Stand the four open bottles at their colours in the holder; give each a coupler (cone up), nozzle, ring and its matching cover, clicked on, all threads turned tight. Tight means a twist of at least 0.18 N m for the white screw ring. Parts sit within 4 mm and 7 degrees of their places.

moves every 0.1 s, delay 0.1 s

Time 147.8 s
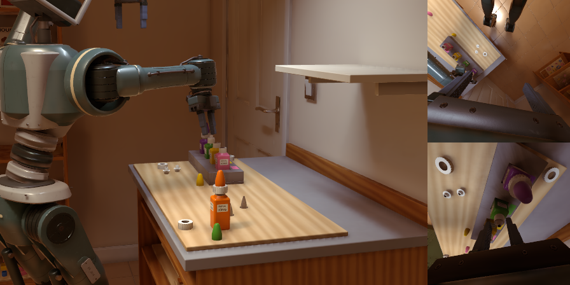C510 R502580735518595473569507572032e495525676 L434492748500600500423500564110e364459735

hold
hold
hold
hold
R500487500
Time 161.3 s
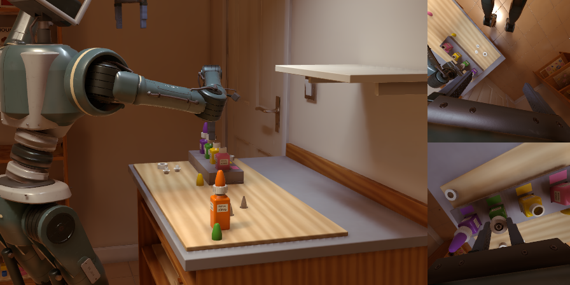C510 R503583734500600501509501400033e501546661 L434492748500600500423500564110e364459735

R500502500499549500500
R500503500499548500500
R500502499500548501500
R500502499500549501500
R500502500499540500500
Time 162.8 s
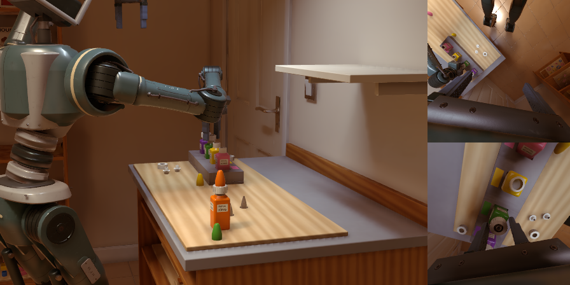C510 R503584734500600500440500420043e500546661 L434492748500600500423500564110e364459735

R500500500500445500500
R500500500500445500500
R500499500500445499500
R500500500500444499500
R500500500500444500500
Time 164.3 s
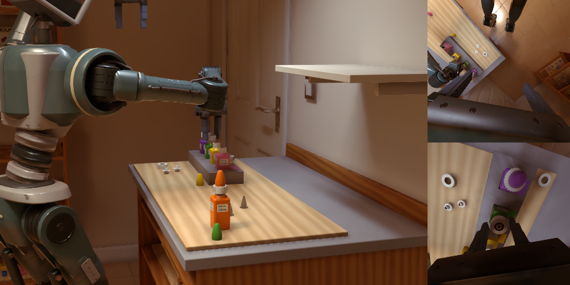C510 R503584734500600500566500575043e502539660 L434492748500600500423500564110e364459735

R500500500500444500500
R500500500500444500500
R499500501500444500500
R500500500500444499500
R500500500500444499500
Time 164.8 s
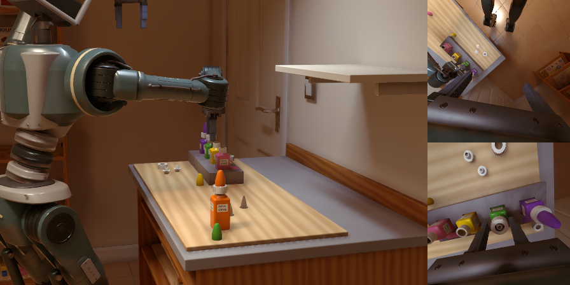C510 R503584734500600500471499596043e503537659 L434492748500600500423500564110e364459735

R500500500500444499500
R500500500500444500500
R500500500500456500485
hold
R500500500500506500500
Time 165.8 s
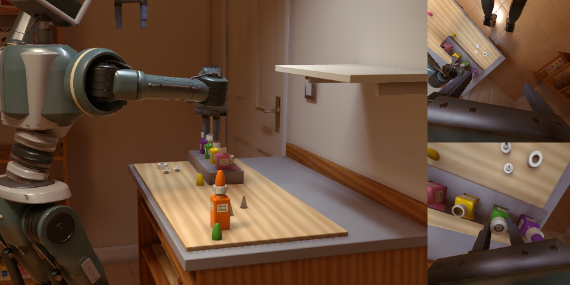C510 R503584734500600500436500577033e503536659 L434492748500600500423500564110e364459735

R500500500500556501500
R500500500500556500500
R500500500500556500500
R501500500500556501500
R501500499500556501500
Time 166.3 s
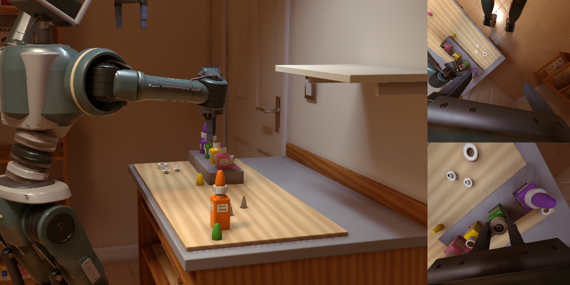C510 R503584734501600500533499594032e503538660 L434492749500600500423500564110e364459735

R500501499500556500500
R500501499500556500500
R500501499500557501500
R500501499499556501500
R500501499499556501500
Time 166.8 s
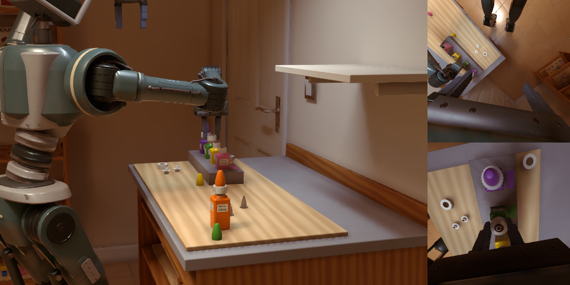C510 R503584734500600501598500521032e502540659 L434492748500600500423500564110e364459735

R500501499499556500500
R500501499499556500500
R500501499499556501500
R500501499499557501500
R500501500499557500500
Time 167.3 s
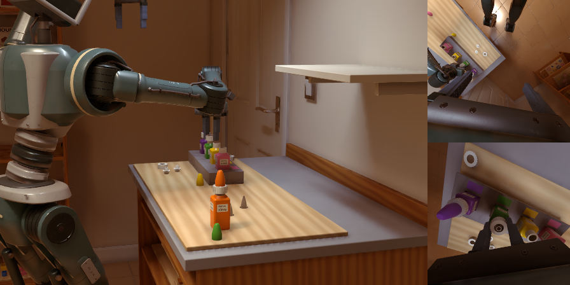C510 R503584734500600501569500427032e502542660 L434492749500600500423500564110e364459735

R500501500499556500500
R500501499499556501500
R500500499500556501500
R499500500500556500500
R499500500499556500500
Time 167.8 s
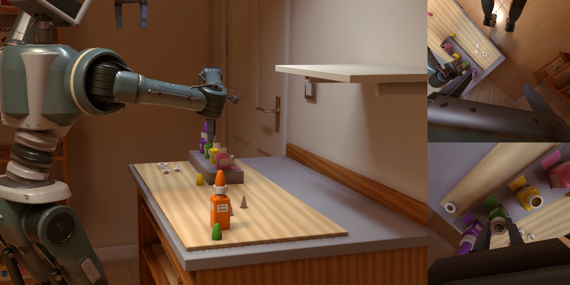C510 R503584734500600500473500404032e501544660 L434492749500600500423500564110e364459735

R500500500499556501500
R500500500500556501500
R500500500500546501500e497508502
R500500500500525500500
hold
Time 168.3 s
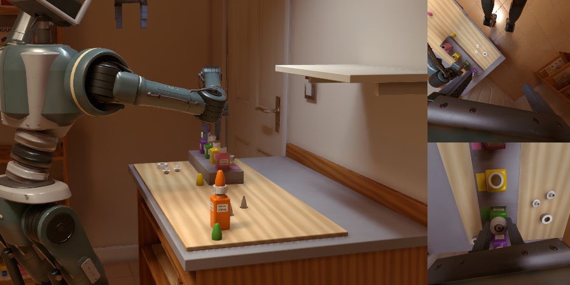C510 R503584734500600500405500468032e500547661 L434492748500600500423500564110e364459735

hold
R500500500500477500511
R500500500500454500500
R500500500500444499500
R500500500500443499500
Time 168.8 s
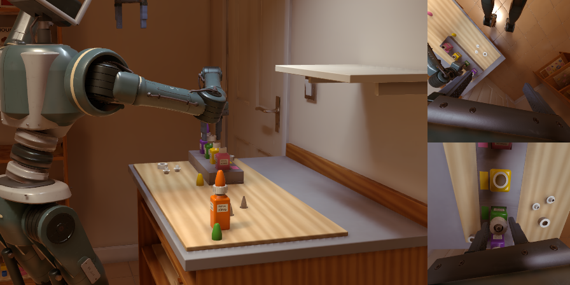C510 R503584734500600500416500445043e500547661 L434492748500600500423500564110e364459735

R500499500500443499500
R500500499500444500500
R500500500500443500500
R500500500500443499500
R500500500500444499500
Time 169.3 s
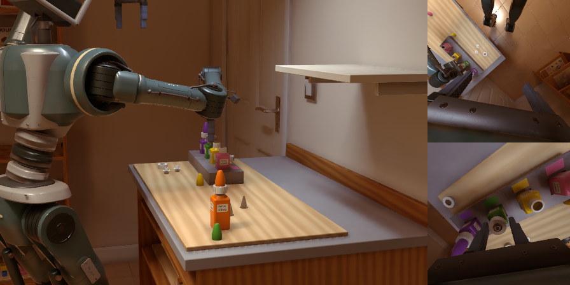C510 R503584734500600500505500400043e501544660 L434492748500600500423500564110e364459735

R500500500500444500500
R500500500500443500500
R500500500500444499500
R500500500500443499500
R500500500500444500500
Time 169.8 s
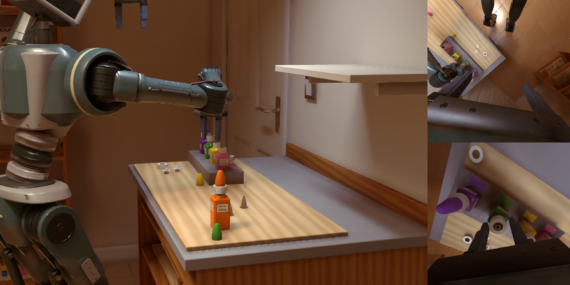C510 R503584734501600500589499453043e502541660 L434492748500600500423500564110e364459735

R500500500500443500500
R501500500500443500500
R500500500500444500500
R500500500500444500500
R500499500501443499500
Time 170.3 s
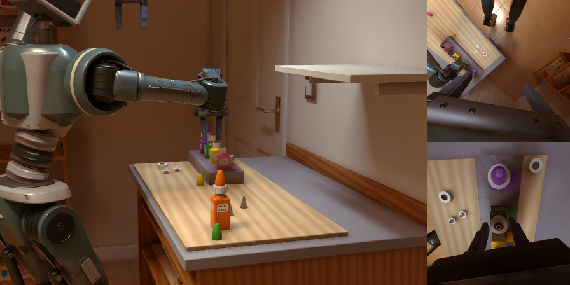C510 R503584734500600500586500552043e502539660 L434492748500600500423500564110e364459735

R500500500500443499500
R500500501500443500500
R500500501500444500500
R500500500500444500500
R500500500500444499500
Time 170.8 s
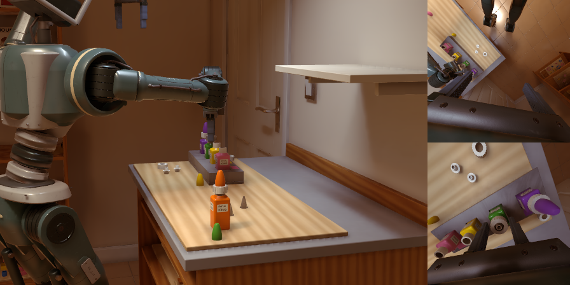C510 R503584734500600501498499600043e503537659 L434492749500600500423500564110e364459735

R500500500500443499500
R499500500500443499500
R500500500500443500500
R500500500500448500485
R500500500500469500500
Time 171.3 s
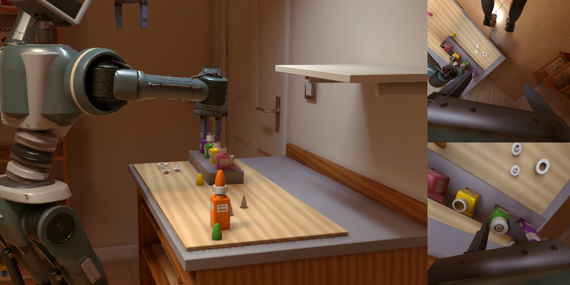C510 R503584734500600500413500549043e503536659 L434492748500600500423500564110e364459735

R500500500500494500500
R500500500500523500500
R500500500500544500500
R500500500500554500494
R500500500500556501500
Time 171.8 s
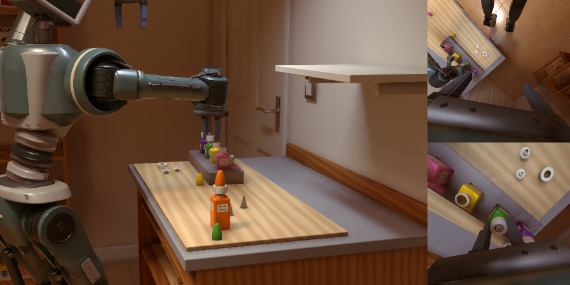C510 R503584734500600500416500554033e503536659 L434492748500600500423500564110e364459735

R500500500500556501500
R500500500500556501500
R500500500500556500500
R500500500500557500500
R500500499500556501500
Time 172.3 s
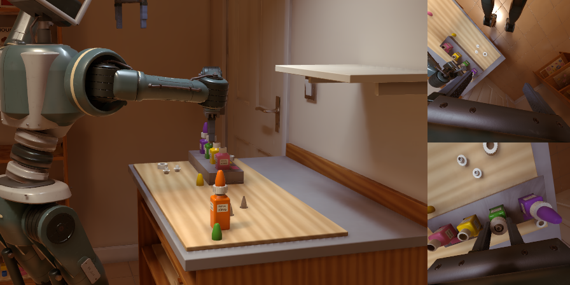C510 R503584734500600501503499600032e503537659 L434492748500600500423500564110e364459735

R500500499500556501500
R500500499500556501500
R500501500500556501500
R500501500499556501500
R500501500499556501500
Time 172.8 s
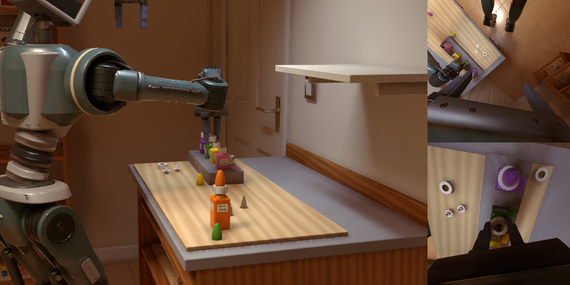C510 R503584734500600501587499550032e503539659 L434492748500600500423500564110e364459735

R500501499500556500500
R500500499500556500500
R500501499500557501500
R500501500500557501500
R500501500499556501500
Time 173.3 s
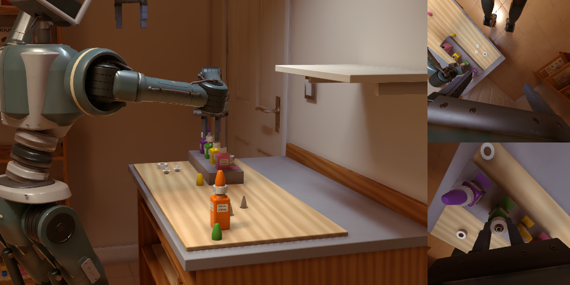C510 R503584734501600501587500452032e502541660 L434492748500600500423500564110e364459735

R500501500499555501500
R500501500500556501500
R499500499500556500500e498508501
R499500500500557500500
R500501500500556501500
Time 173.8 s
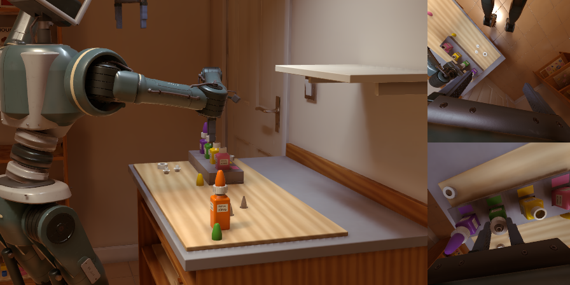C510 R503585734500600500504500400032e501544660 L434492748500600500423500564110e364459735

R500501500500555501500
R500500500500556501500
R500500500500556501500
R500500500500552501500
R500500500500533500500
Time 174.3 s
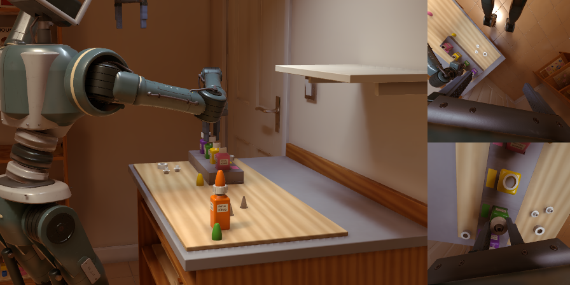C510 R503585734500600500416500446032e500547661 L434492748500600500423500564110e364459735

hold
R500500500
R500500500500500500500
R500500500500496500511
R500500500500477500500
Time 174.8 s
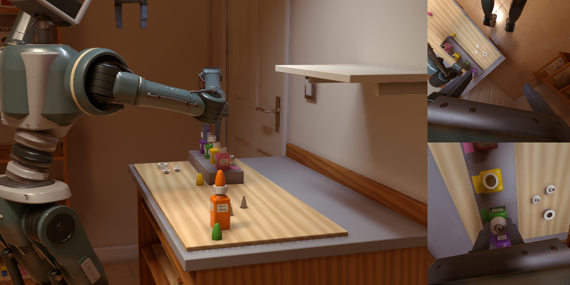C510 R503585734500600500404500472032e500548661 L434492748500600500423500564110e364459735

R500500500500456499500
R500500500500447499500
R500500500500444499500
R500500500500443500500
R500500500500444500500
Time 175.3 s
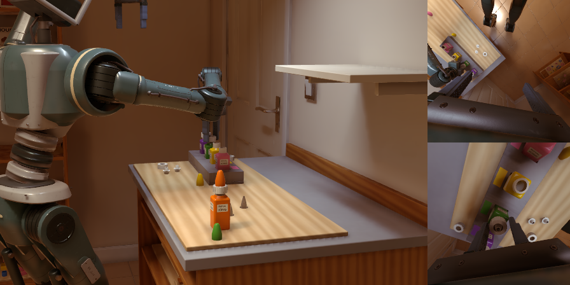C510 R503585734500600500447500415043e501545661 L434492748500600500423500564110e364459735

R500500500500444500500
R500499500500444499500
R500500500500444499500
R500500500500443500500
R500500500500444500500
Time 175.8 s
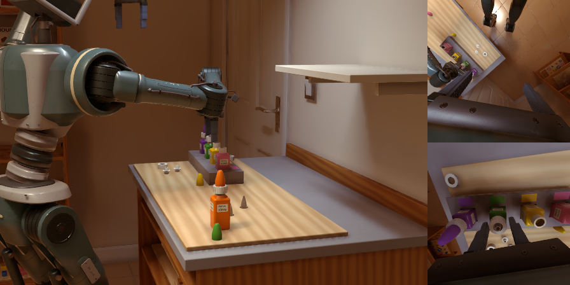C510 R503585734501600499546499411043e502542660 L434492748500600500423500564110e364459735

R500500500501444500500
R500500500501443500500
R500500500500444499500
R501500500500444499500
R500500500500444499500
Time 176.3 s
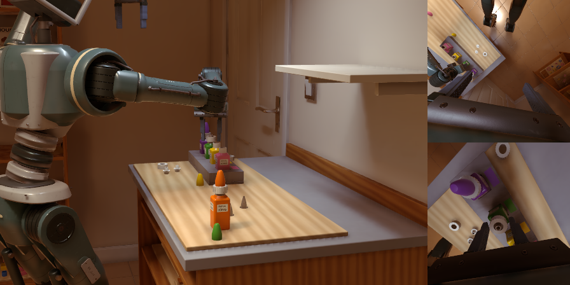C510 R503585734500600500600500494043e502540660 L434492748500600500423500564110e364459735

R500500500500444500500
R500500500500443500500
R500500500500443500500
R500500500500444499500
R500499501500444499500
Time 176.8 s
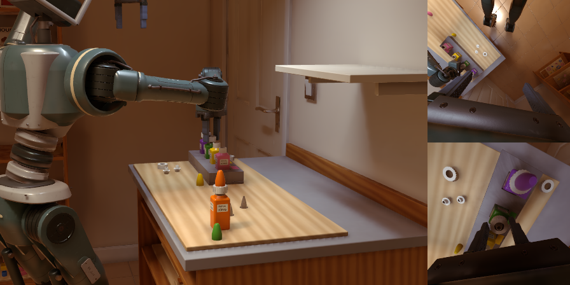C510 R503585734500600500557500582043e503538659 L434492748500600500423500564110e364459735

R500500500500443500500
R500500500500444500500
R500500500500444499500
R500500500500444499500
R500500500500444500500
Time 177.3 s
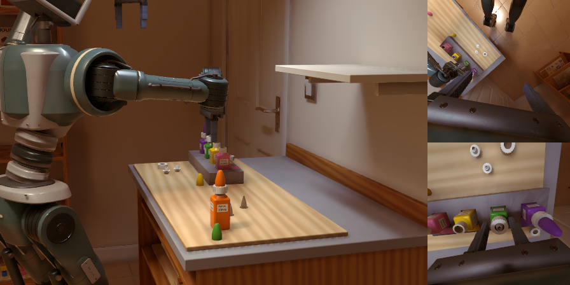C510 R503585734500600500458500591043e503537659 L434492748500600500423500564110e364459735

R500500500500444500500
R500500500500448499483
R500500500500469499500
R500500500500494500500
R500500500500522501500
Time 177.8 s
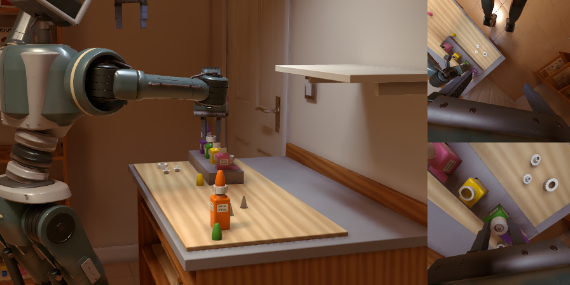C510 R503585734500600500403500526034e503536659 L434492748500600500423500564110e364459735

R500500500500541501500
R499500500500550501492
R499501500500552500500
R500501500500552500500
R500501500500552501500
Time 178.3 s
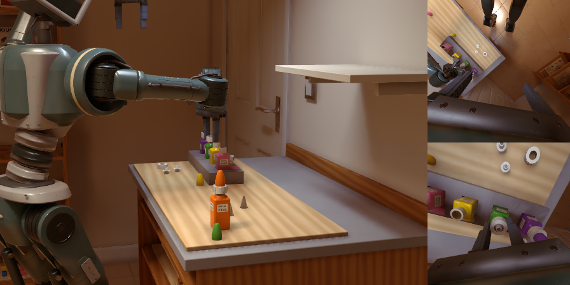C510 R503585734500600500441500581033e503537659 L434492748500600500423500564110e364459735

R501501500500553501500
R501501500500553501500
R501501500501552501500
R500501499501552500500
R500501499500551500500
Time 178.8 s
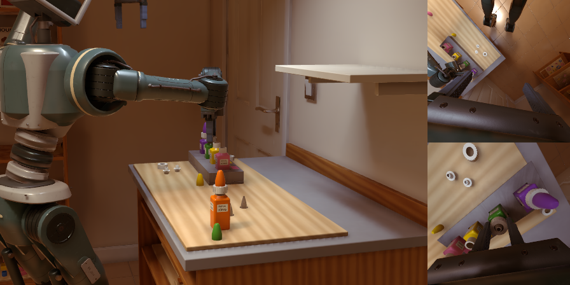C510 R503585734500600500533500595033e503538660 L434492748500600500423500564110e364459735

R501501500500552500500
R501501500500553501500
R501501499500553500500
R500501499500552500500
R500501500500552500500
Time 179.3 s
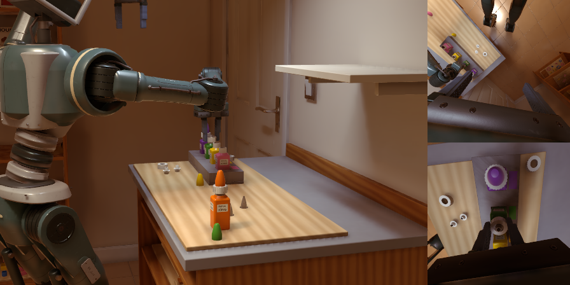C510 R503585734500600501593500538033e502539659 L434492748500600500423500564110e364459735

R500501500499552500500
R500501500499552500500
R500501499500552500500
R500501499500550500500
R500501499500538500500
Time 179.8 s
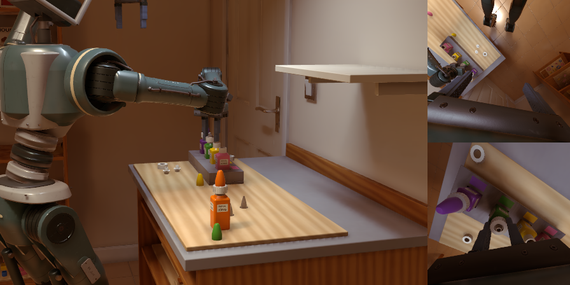C510 R503585734500600500579500438033e502541660 L434492749500600500423500564110e364459735

R500501500499524500500
R500501500499517500500
R500501499499516500500
R500501499500516500500
R500501499500516500500
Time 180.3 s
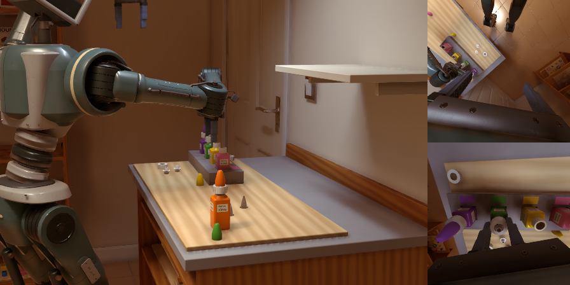C510 R503585734500600500540500409033e502542660 L434492749500600500423500564110e364459735

R500501499499516500500
R500501500499516500500
R500501500499516500500
R500501499500517500500
R500501499500516500500
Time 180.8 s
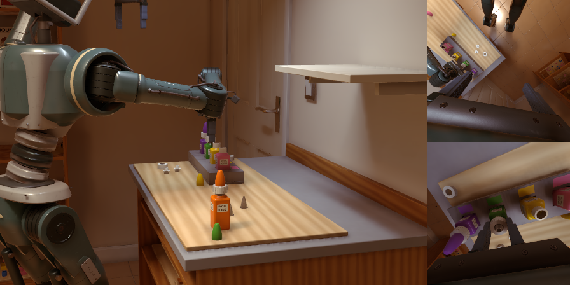C510 R503585734500600500512500401033e501543660 L434492748500600500423500564110e364459735

R500501499499516500500
R500501500499516500500
R500501500499516500500
R500501499499516500500
R500500499500516500500
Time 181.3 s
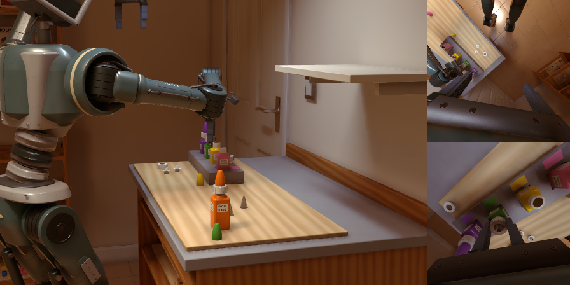C510 R503585734500600500482500402033e501544660 L434492748500600500423500564110e364459735

R500500499500516501500
R500500499499516501500
R500500500499516500500
R500500500499516500500
R500500500500516500500
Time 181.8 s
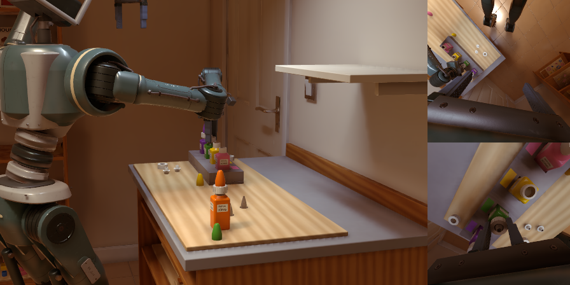C510 R503585734500600500453500412033e501545660 L434492749500600500423500564110e364459735

R500500500500515500500
R500500500500510500500
hold
hold
R500500500500501500500
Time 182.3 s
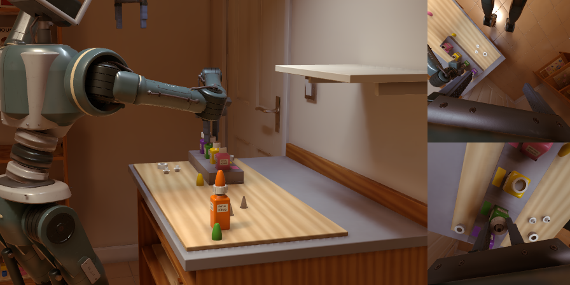C510 R503585734500600500436500423033e501545660 L434492748500600500423500564110e364459735

R500500500500504500500
R500500500500509500500
R500500500500513500500e498506501
R500500500500514500500
R500500499499515500500
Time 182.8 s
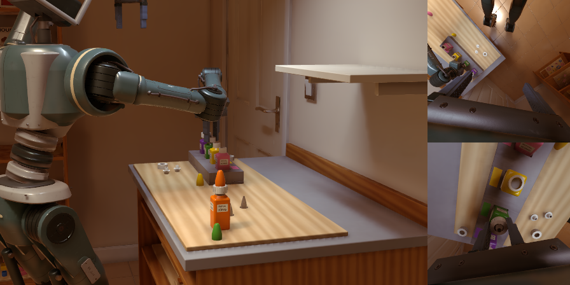C510 R503585734500600500427500431033e501546661 L434492748500600500423500564110e364459735

R500500500499515500500
R500500500500515501500
R500500500500500500500
hold
hold
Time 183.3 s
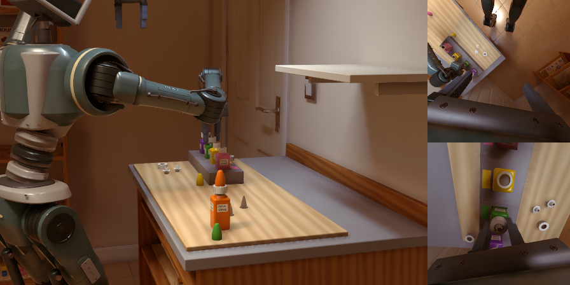C510 R503585734500600500416500445033e500547661 L434492748500600500423500564110e364459735

hold
hold
R500500500500500500513
hold
hold
hold
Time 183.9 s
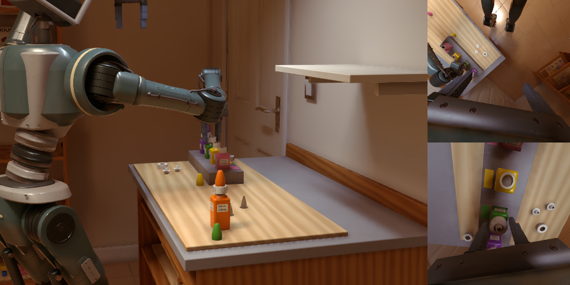C510 R503585734500600500418500443046e500547661 L434492748500600500423500564110e364459735

hold
hold
R500485500
R500471498500499500494e504482501
R500463488500496499500e510471489
R501467474500492499500e515466473
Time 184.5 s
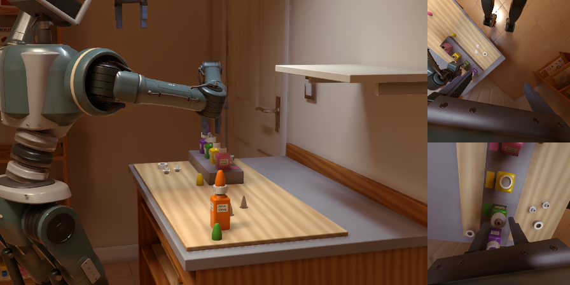C510 R503577733500600500418500442040e501544661 L434492749500600500423500564110e364459735

R502479458500488500500e517471457
R501493447500485501500e514487448
R501500443499483501500e509498445
R501500443499483500500e505499444 Le499498500
R501500443500483500500
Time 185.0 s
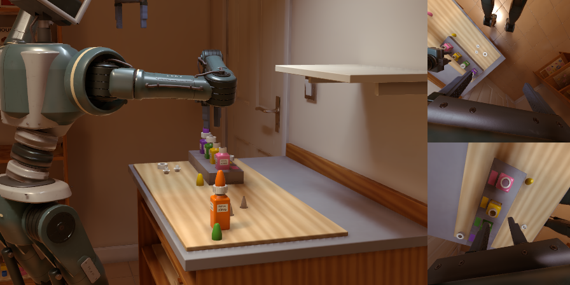C510 R503570709501600500435501424040e508533639 L434492748500600500423500564110e363459735

R502500443500484500500
R502500442499483500500
R501500442499483500500
R502500442499483500500
R502500443499483500500
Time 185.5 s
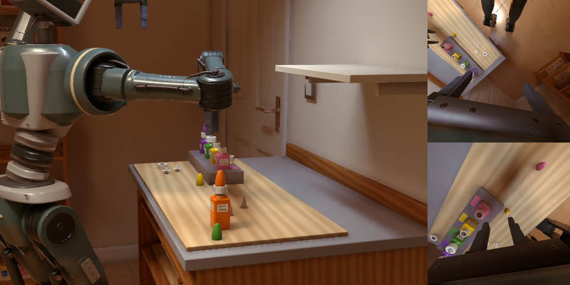C510 R503570678501600500461501408040e505532608 L434492748500600500423500564110e364459735

R502500443499483500500
R502499443500484500500
R502499443500484500500
R501500443499483500500
R502500443499483500500
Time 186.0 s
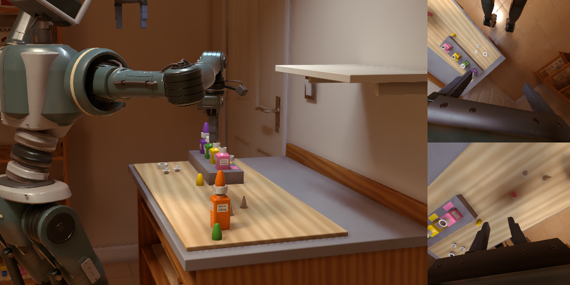C510 R504570648501600501491501400040e487525578 L434492748500600500423500564110e364459735

R502499443499483500500
R502499443499483500500e449493470
R502499443499483500500e451498476
R502500443499483500500e453500481
R502500443499483500500e455500485
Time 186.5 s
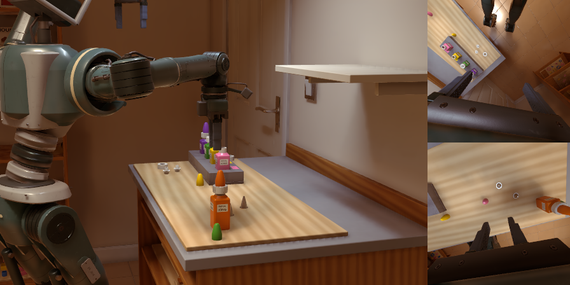C510 R504570617500600501522501402040e459520560 L434492748500600500423500564110e364459735

R502499442499483500500e459502489
R501499442499483500500
R501500443499483500500
R502500443499483500500
R502501444499483500500e480506498
